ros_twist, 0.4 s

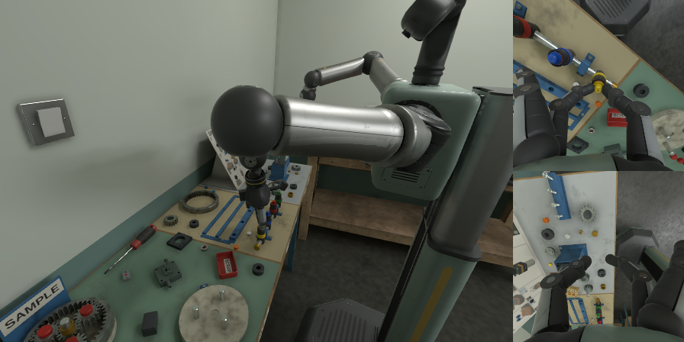R 471 -364 175, 0 -1 -100, -98 -18 0, 20, tips 0 -20 145, 23 103 129, 0 18 147, -23 102 129. L 395 232 88, -9 -11 -99, -65 76 -3, 9, tips 0 14 145, 23 -95 136, 0 -13 147, -23 -96 135. Base. Camera 120 790 553, 43 -80 -42, -88 -48 3

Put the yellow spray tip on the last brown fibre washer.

right_twist: {linear: {x: 0.000, y: 0.000, z: 0.000}, angular: {x: 0.00, y: 0.00, z: 0.00}}
right_gripper: {position: 0.021}
right_thumb: {thumb_x: 0.000, thumb_y: 0.000, thumb_z: 0.000}
right_index: {index_x: 0.000, index_y: 0.000, index_z: 0.000}
right_middle: {middle_x: 0.000, middle_y: 0.000, middle_z: 0.000}
right_ring: {ring_x: 0.000, ring_y: 0.000, ring_z: 0.000}
left_twist: {linear: {x: 0.000, y: 0.000, z: 0.000}, angular: {x: 0.00, y: 0.00, z: 0.00}}
left_gripper: {position: 0.010}
left_thumb: {thumb_x: 0.000, thumb_y: 0.011, thumb_z: 0.002}
left_index: {index_x: 0.000, index_y: 0.007, index_z: 0.006}
left_middle: {middle_x: 0.000, middle_y: -0.014, middle_z: 0.004}
left_ring: {ring_x: 0.000, ring_y: 0.000, ring_z: 0.000}
cmd_vel: {linear: {x: 0.000, y: 0.000}, angular: {z: 0.000}}
